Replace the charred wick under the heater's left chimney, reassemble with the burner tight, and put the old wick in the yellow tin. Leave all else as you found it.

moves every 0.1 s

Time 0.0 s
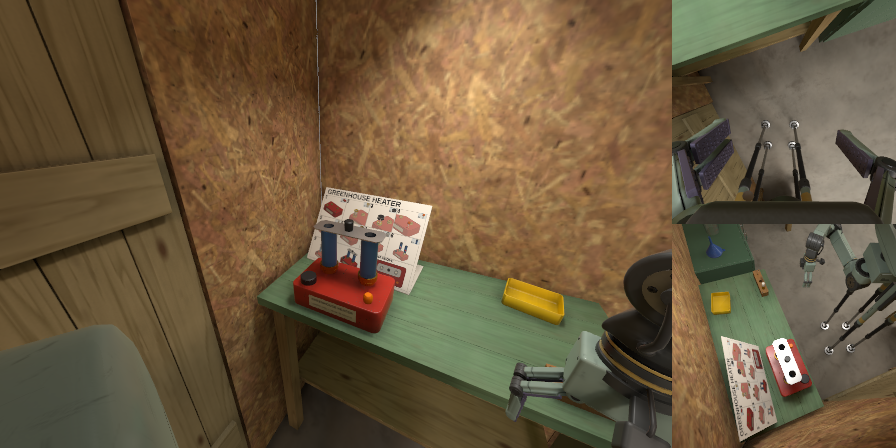C525 R575593288500600500572500430120e595566207 E544525

hold
R500497500
R500490500e500491500
R500483500e500483500
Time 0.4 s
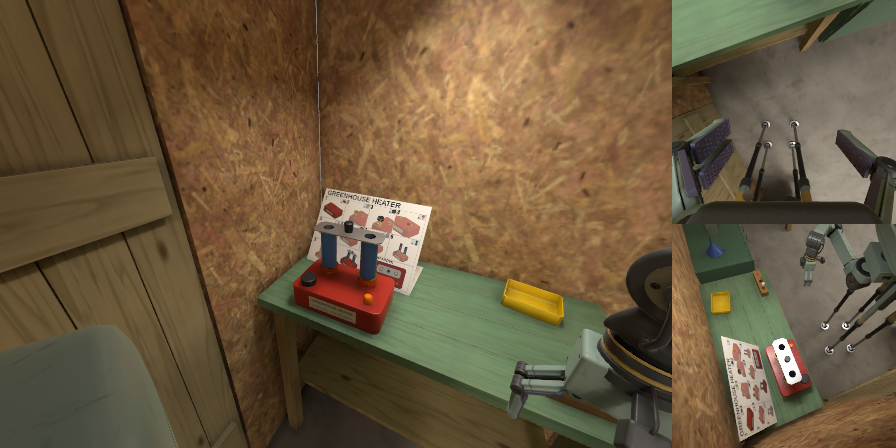C525 R575593288500600500572500430120e595567207 E544525

R500479500e500479500
R500480500e500480500
R500484500e500483499
Re500491499
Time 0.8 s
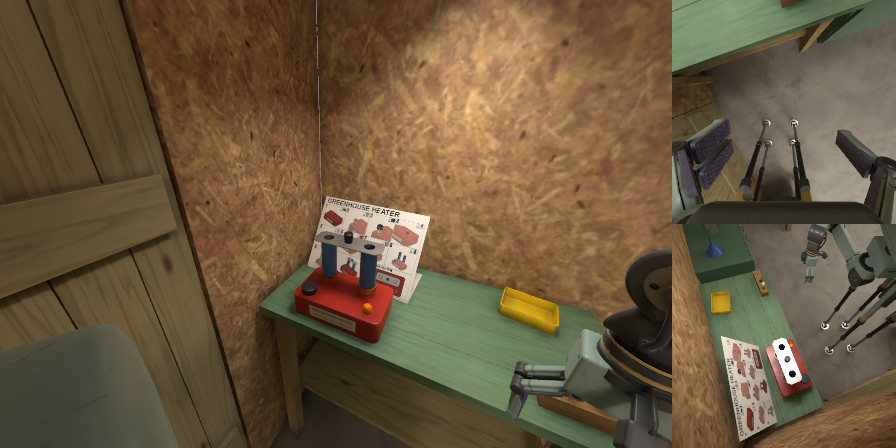C525 R575593288500600500572500430120e595566207 E544525

hold
hold
hold
R500499500
B501500501
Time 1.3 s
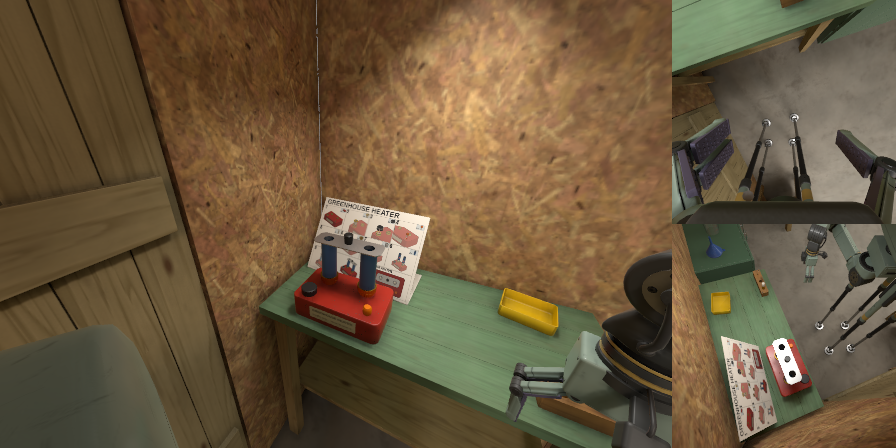C525 R575593288500600500572500430120e595566207 E544525

B506497510
B517492525
B528488541
B537485554
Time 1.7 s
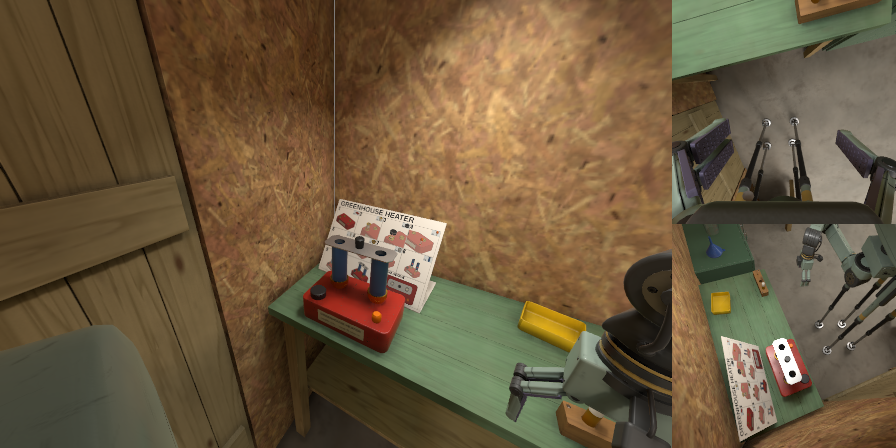C525 R575593288500600500572500430120e593566204 E544525

B541484559
B541484559
B535485552
B527488541
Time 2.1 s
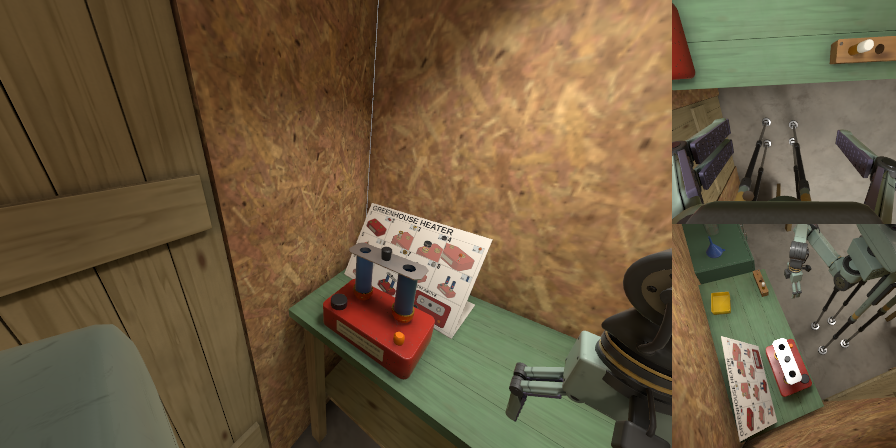C525 R575594288500600500572500430120e593566204 E544525

B516493525
hold
hold
hold
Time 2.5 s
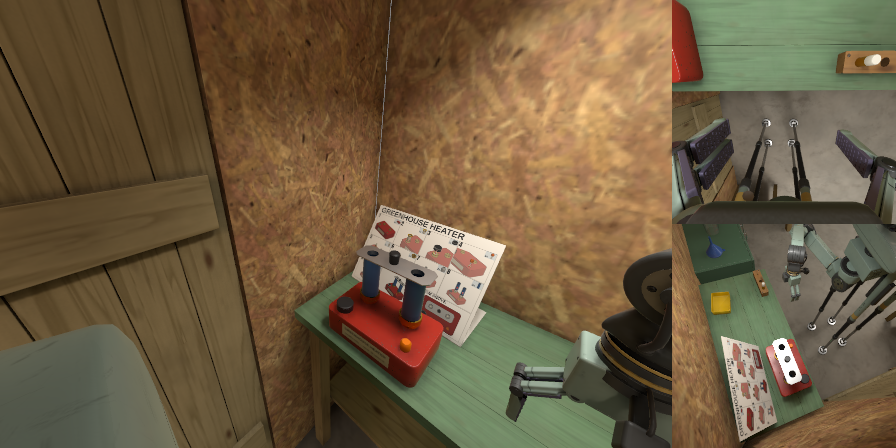C525 R575593288500600500572500430120e596566207 E544525

hold
hold
hold
E499500
E486506
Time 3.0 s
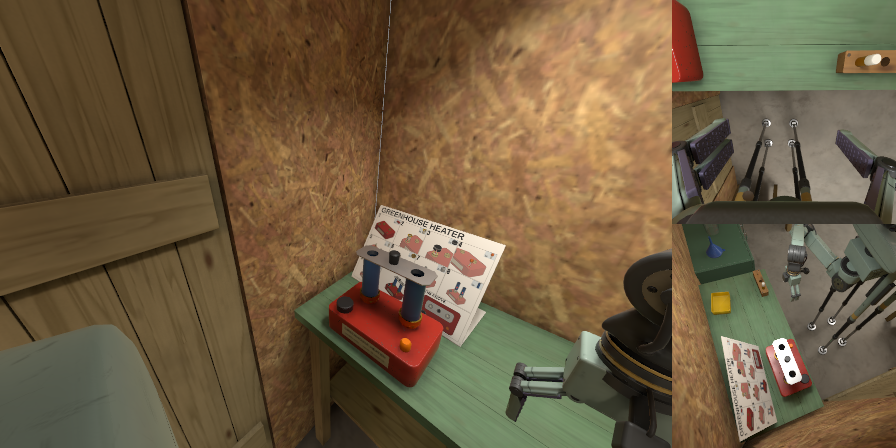C525 R575593288500600500572500431120e595566207 E544525

E459519
E426535
E398548
E386553
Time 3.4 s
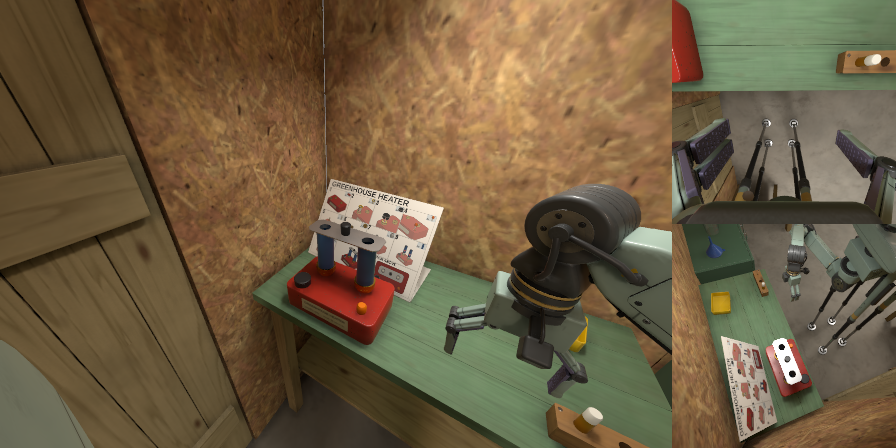C531 R557591306500600500587500451120e597563232 E529531

E391550
E416539
E450523
hold
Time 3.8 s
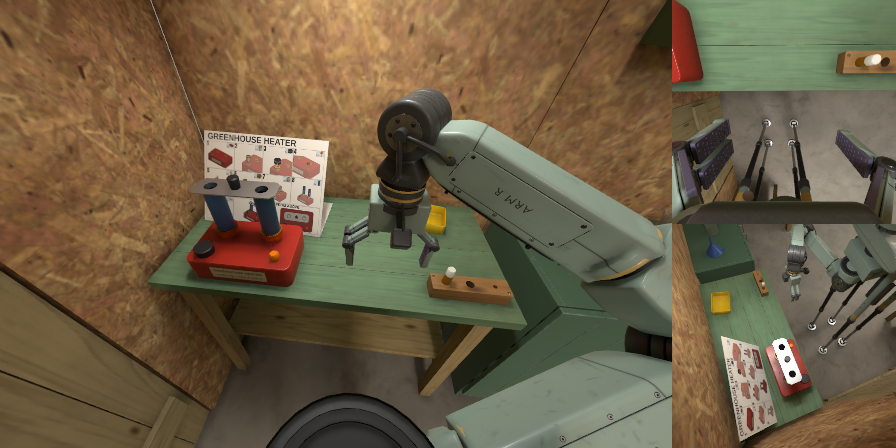C542 R522587323500600500599500489120e588559270 E507542

hold
hold
hold
hold
hold
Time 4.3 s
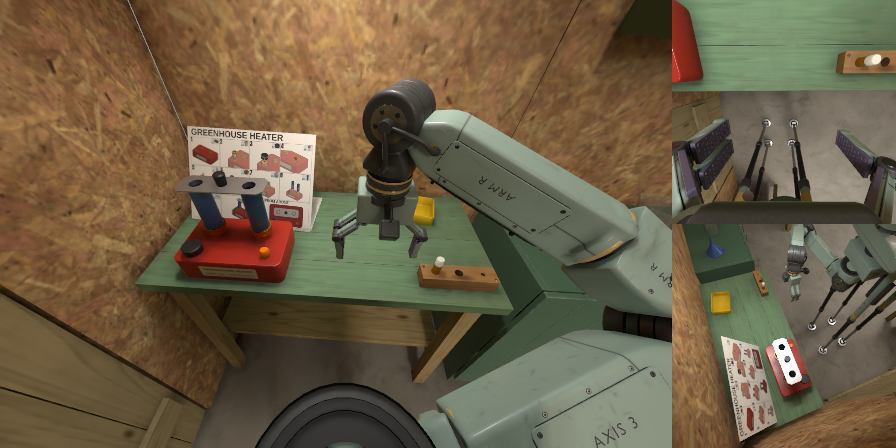C543 R520586323500600500600500491120e587559273 E505543

R490490501500500500470e494478499
R478480504e486456500
R465477506e479456512
R456478508e474464526
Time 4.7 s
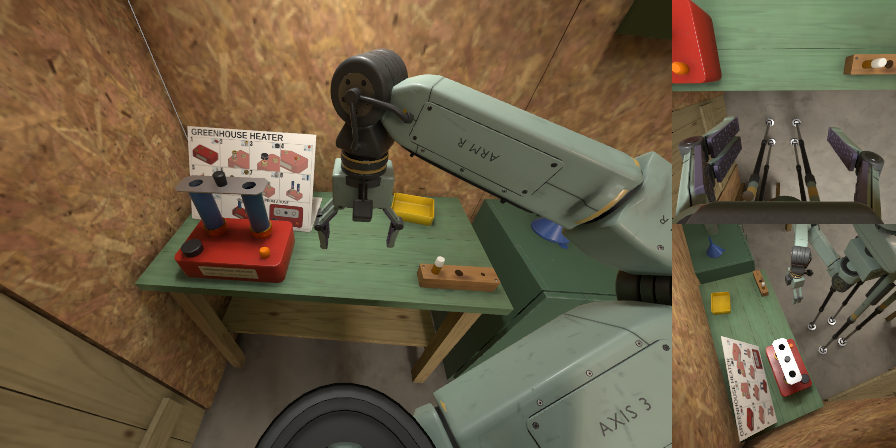C543 R508578325500600500600500491101e581545275 E505543

R452481510e471471532
R450483511e468476535
R451484512e467489542
R450485513e464493545
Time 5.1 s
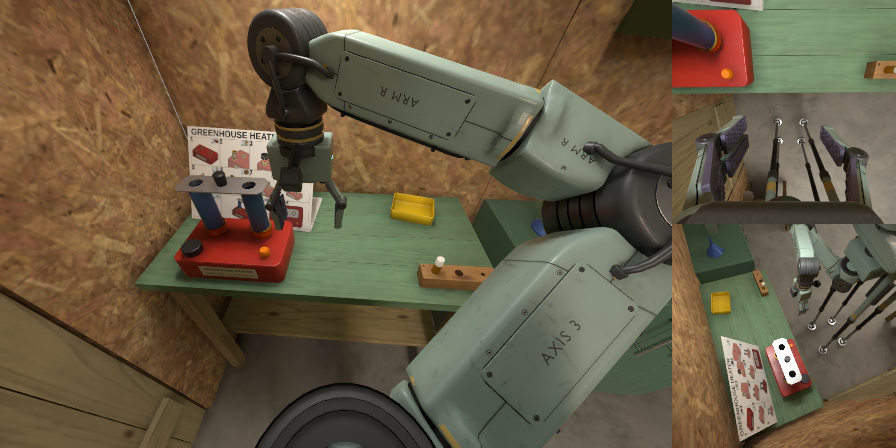C543 R487570330501600500600499491090e567535291 E505543

R451488514e462495541
R451488515e459502542
R450488517e455500538
R450490519
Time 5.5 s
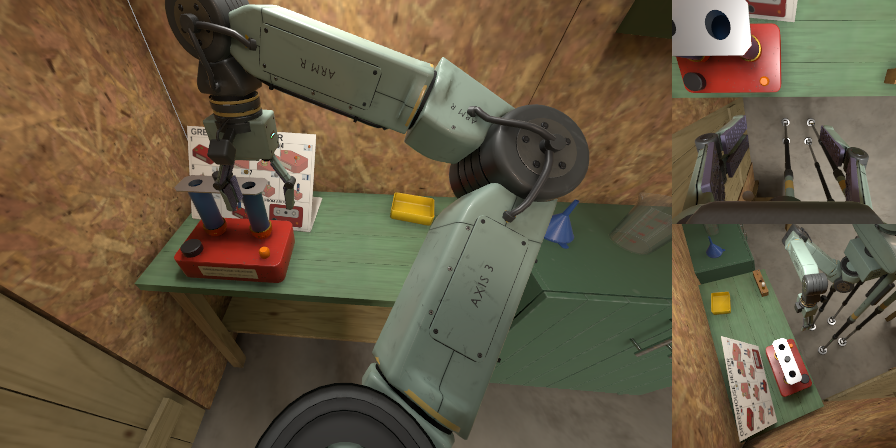C543 R465565337500600499600499491090e549533309 E505543

R451491521e452497527
R452492523501499501500e451505528
R455495527e452504523
R457498531
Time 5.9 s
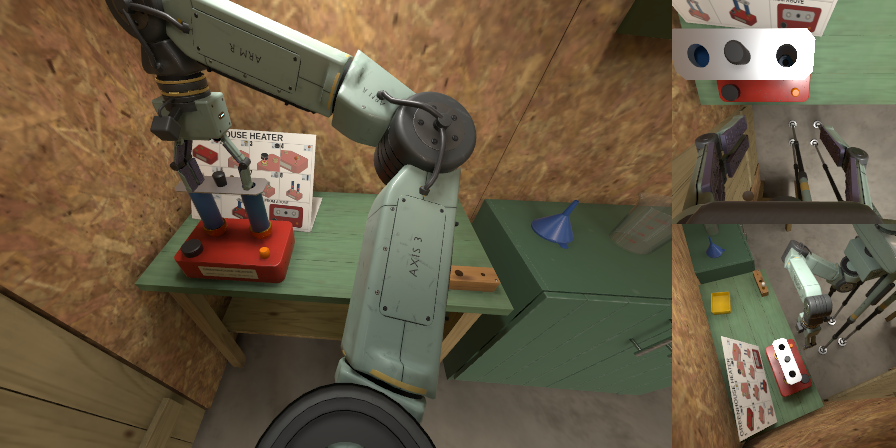C543 R444562348500600499600500492090e527534320 E505543

R462501537
R469505541
R482508538
R493509531
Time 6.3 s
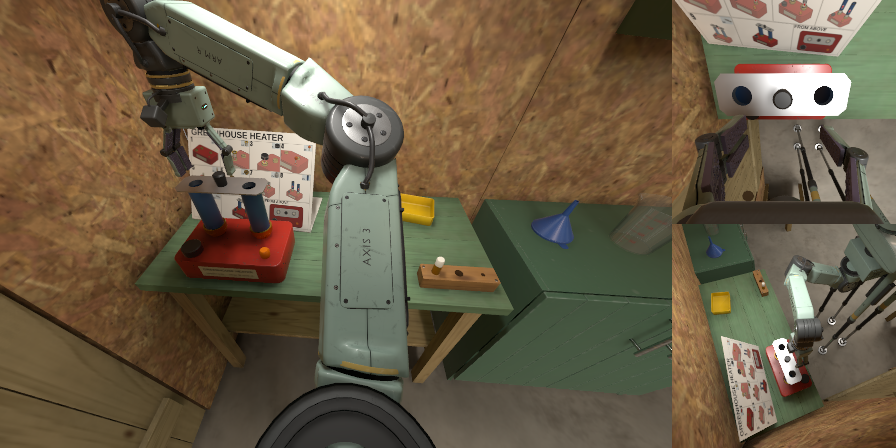C543 R433564363500600499600500492090e509536325 E505543

R500506521
R502504512
hold
R501501502
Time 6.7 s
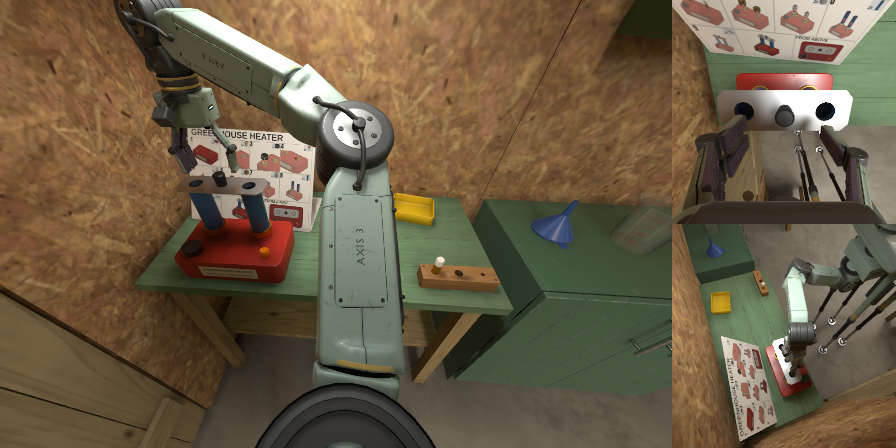C543 R433566368500600500600500492090e506537326 E505543

hold
hold
R500500501
hold
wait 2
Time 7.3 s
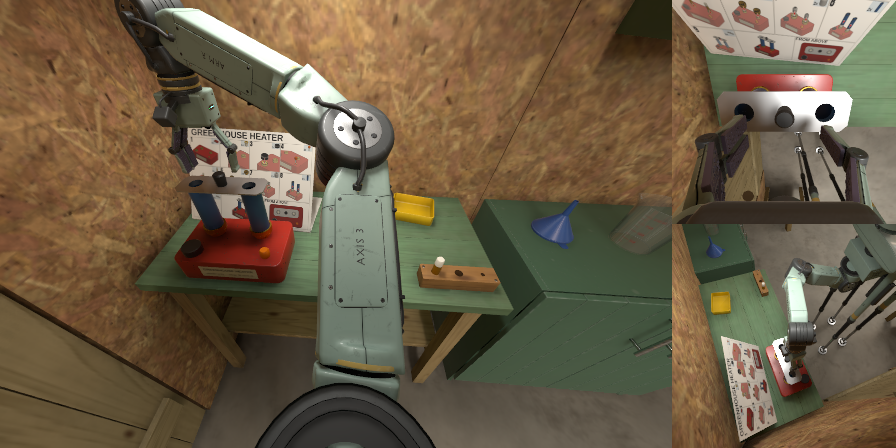C543 R433566368500600500600500492090e506537326 E505543

R501503504500500500460
R501507508500500499460
R501514507500500500460
R500519503500500500460
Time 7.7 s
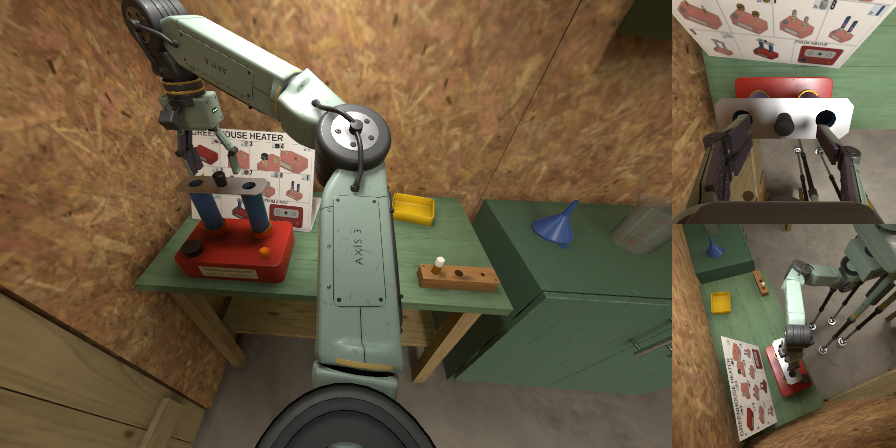C543 R433569370500600500600500492078e506539327 E505543

R500517500500500500462
R500511499
R500505500
hold
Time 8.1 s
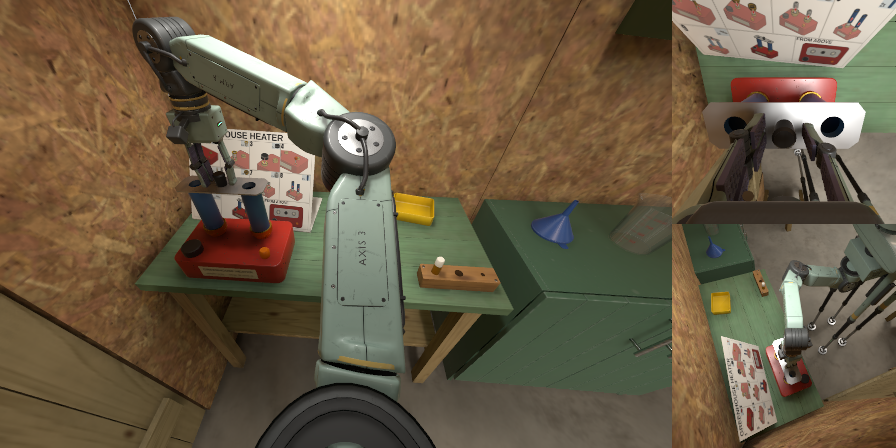C543 R433574370500600500600500492042e508541328 E505543

R500500500
R500500500500500500475
hold
hold
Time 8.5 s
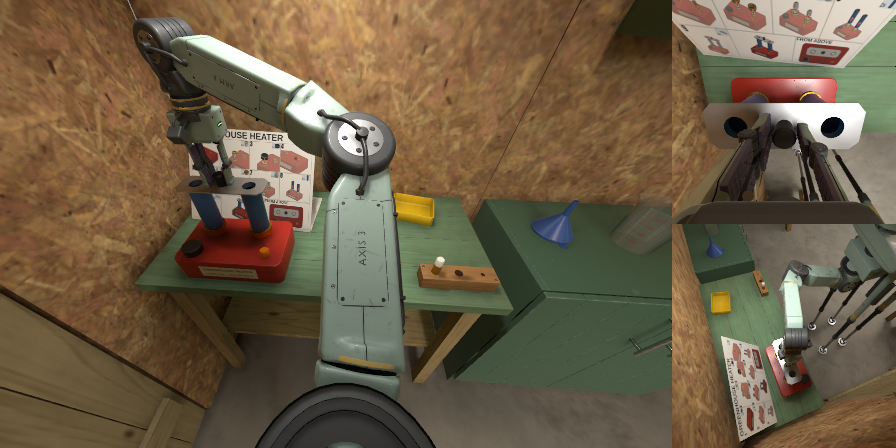C543 R433574371500600500600500492029e508541328 E505543

hold
hold
hold
hold
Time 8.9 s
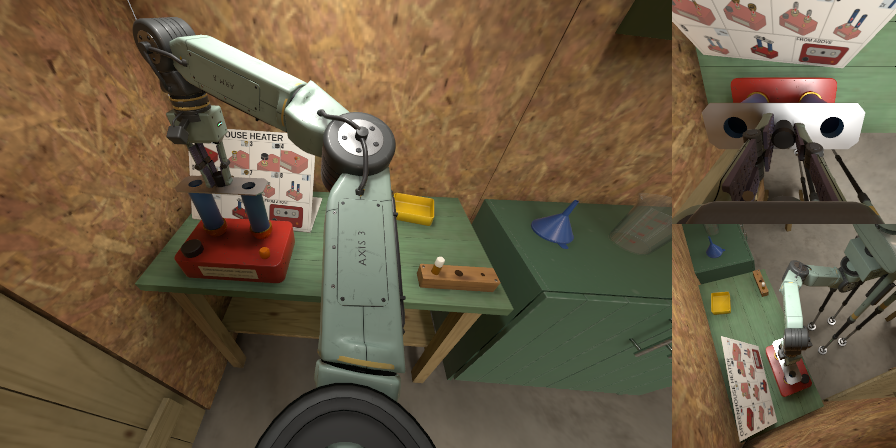C543 R433574371500600500600500492025e508541328 E505543

hold
R500495500
R500489500
R500486500
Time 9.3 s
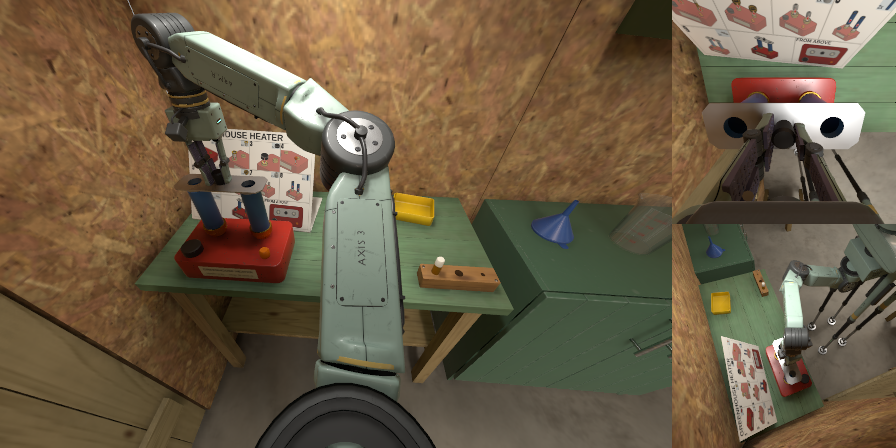C543 R433572371500600500600500492025e507540327 E505543

R500488500
R500492499
hold
R500498500
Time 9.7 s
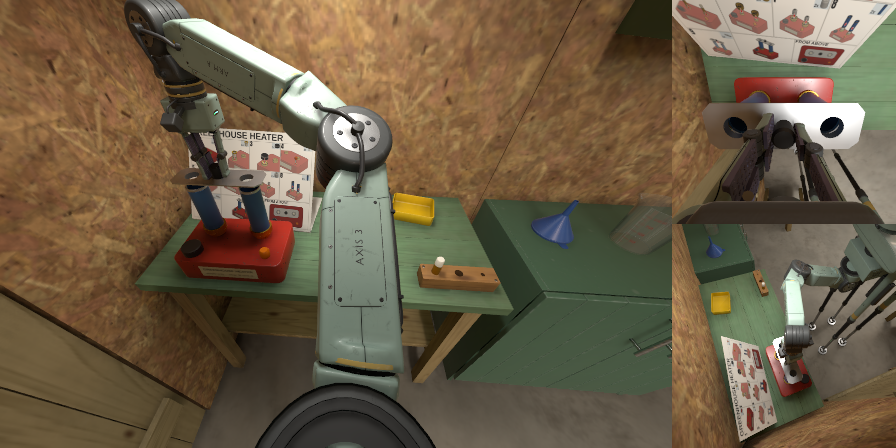C543 R433569370500600500600500492025e506539327 E505543

hold
hold
hold
R509493493
R520487485
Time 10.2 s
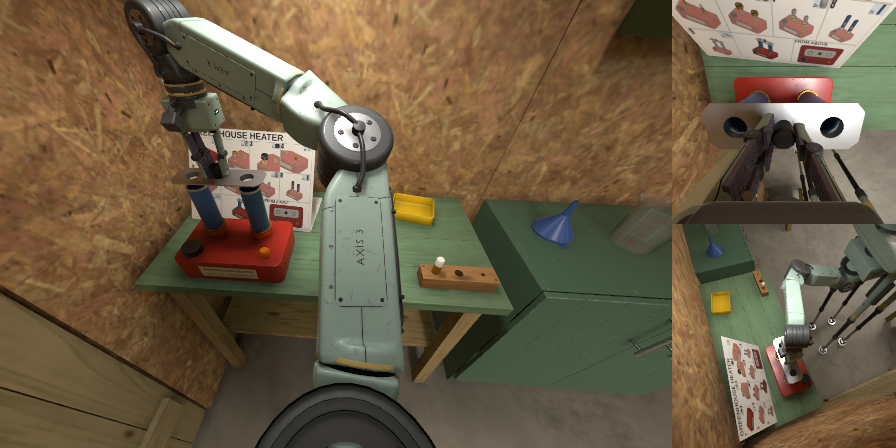C543 R435568369500600500600500492025e508538326 E505543

R533488476
R542494471
R547501471
R548505473
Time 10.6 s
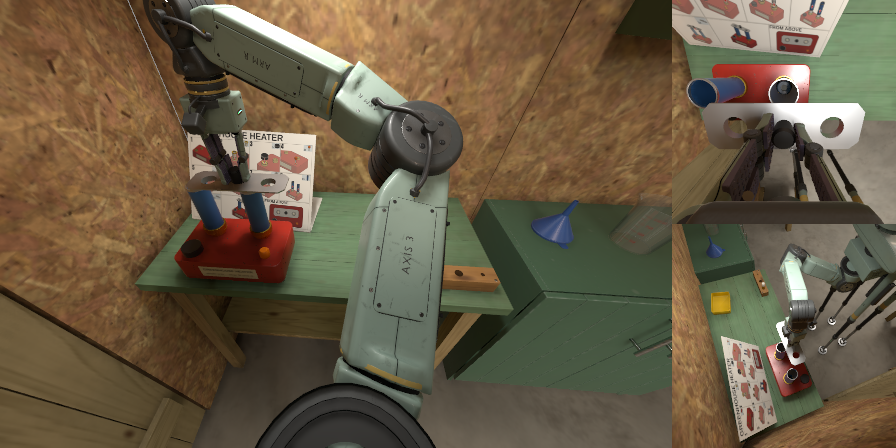C543 R452565358500600501600500492025e528537321 E505543

R549509477
R550512479e549509479
R551516483e548512477
R551519486
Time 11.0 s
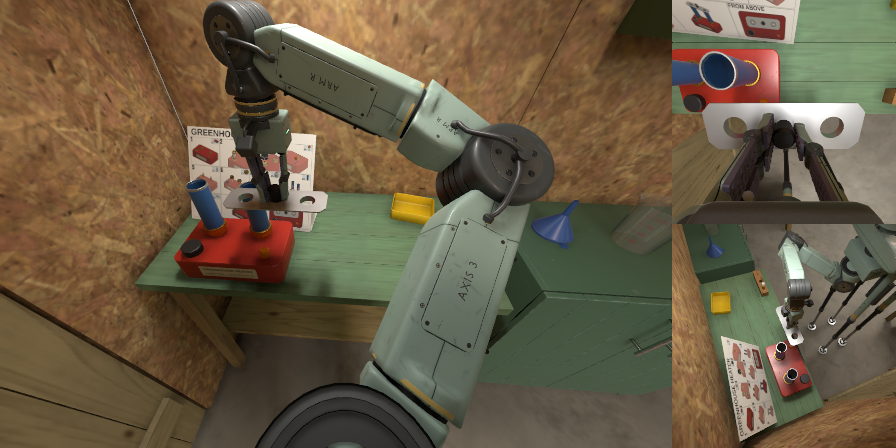C543 R473571349500600501600500492025e550541313 E505543

R548523490
R549527493e540521474
R547531496e537511467
R544533498e532511468
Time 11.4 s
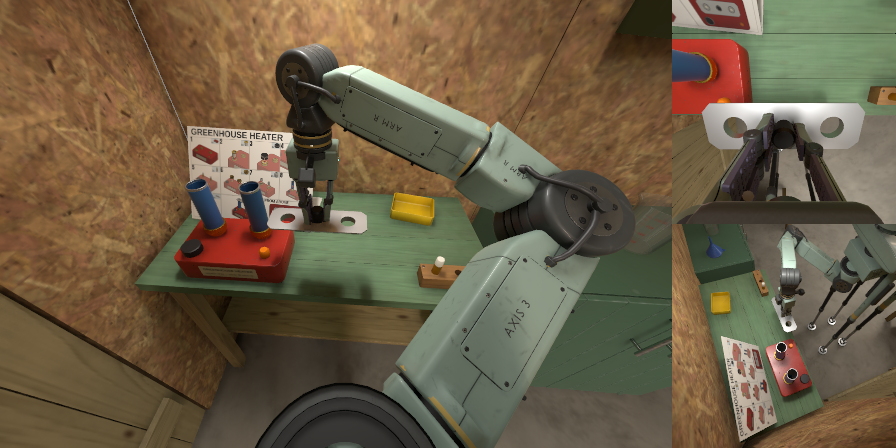C543 R494582346500600500600500492025e568548301 E505543

R540537499e528517472
R536541501e523511472
R530543502e518511477
R526546502e516519483
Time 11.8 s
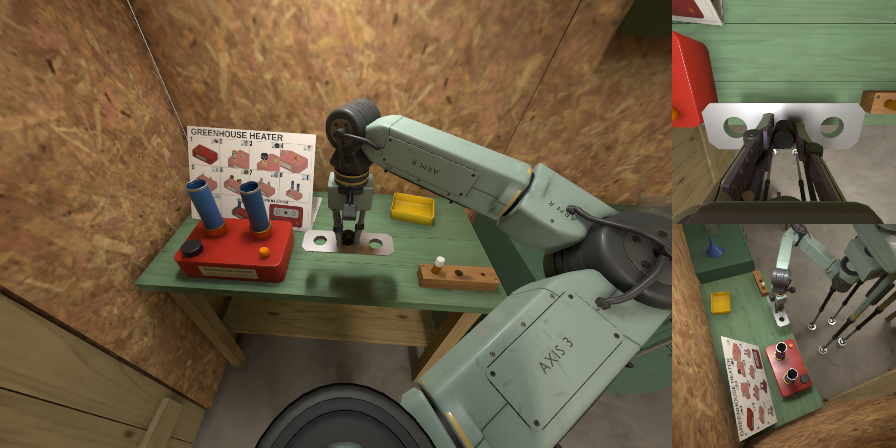C543 R510600346500600500600500492025e578554289 E505543

R521550501
R515550501
R508546501
R504538500
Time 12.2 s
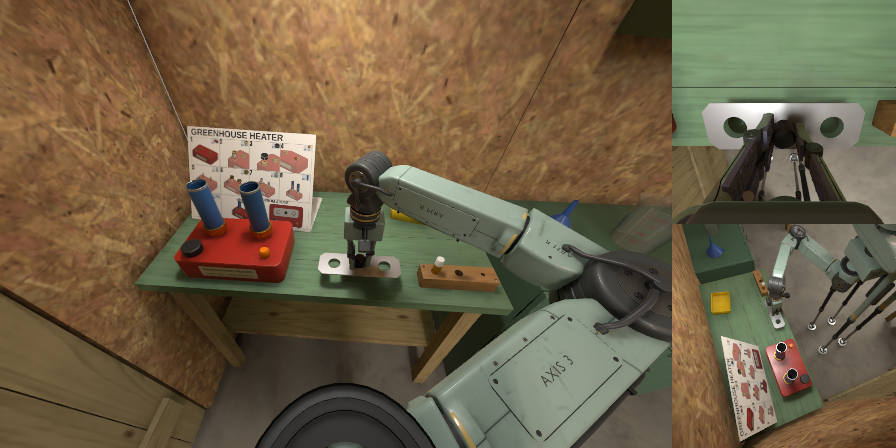C543 R516622347500600500600500492025e583566286 E505543

R501526500
R500514500
R500505500
hold
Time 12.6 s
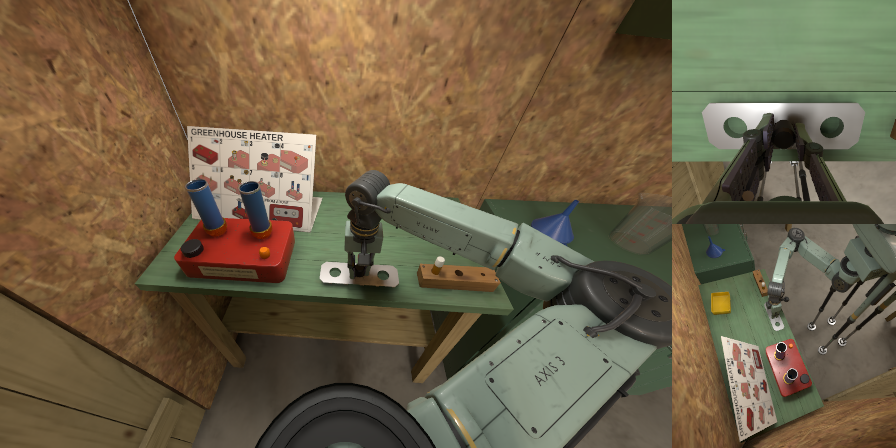C543 R517630347500600500600500492025e584569286 E505543

hold
R500499500
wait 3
R500500500500500500515
R500500500500500500509
